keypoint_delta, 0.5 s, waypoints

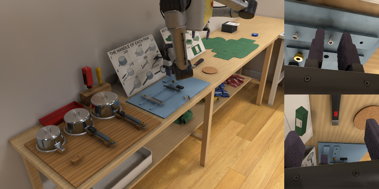R 399 683 1952, -6 99 -12, 91 0 -42, 94. L 153 831 1674, 0 100 0, 66 0 75, 23. Base. Camera 865, -2 51 86, 100 4 0

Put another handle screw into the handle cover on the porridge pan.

L500510500485500483515500517 B500500500
